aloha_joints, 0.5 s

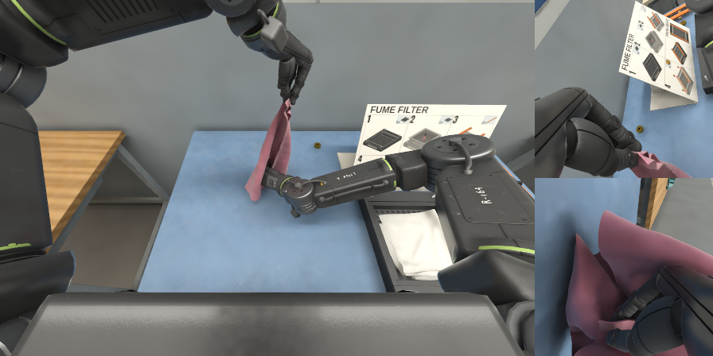R joints 80 32 -118 119 -9 -54 34, 492 -13 79, 81 -11 -57, 14 99 0, 3, tips 13 31 105, 18 43 105, 3 49 105, -10 45 102, -23 47 91. L joints 115 26 -86 104 99 -65 28, 453 -45 386, 0 0 -100, -57 82 0, 0, tips 9 -33 105, 19 -39 105, 4 -42 107, -10 -38 102, -23 -40 92. Torso joints 773. Base. Head 0 55. Camera 126 0 582, 57 0 -82, 0 -100 0
[2.009, 0.458, -1.501, 1.812, 1.731, -1.138, 0.484, 0.00, 0.009, -0.033, 0.105, 0.019, -0.039, 0.105, 0.004, -0.042, 0.107, -0.010, -0.038, 0.102, -0.023, -0.040, 0.092, 1.391, 0.563, -2.064, 2.086, -0.163, -0.948, 0.593, 0.03, 0.013, 0.031, 0.105, 0.018, 0.043, 0.105, 0.003, 0.049, 0.105, -0.010, 0.045, 0.102, -0.023, 0.047, 0.091, 0.773, 0.000, 0.000, 0.000, 0.001, 0.960]

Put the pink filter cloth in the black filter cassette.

[2.009, 0.458, -1.501, 1.813, 1.731, -1.138, 0.484, 0.00, 0.015, -0.055, 0.096, 0.016, -0.029, 0.099, 0.004, -0.034, 0.103, -0.010, -0.039, 0.102, -0.023, -0.039, 0.092, 1.396, 0.580, -2.067, 2.107, -0.165, -0.952, 0.589, 0.00, 0.013, 0.039, 0.105, 0.017, 0.038, 0.104, 0.003, 0.039, 0.106, -0.010, 0.039, 0.102, -0.024, 0.039, 0.092, 0.773, 0.000, 0.000, 0.000, 0.001, 0.960]
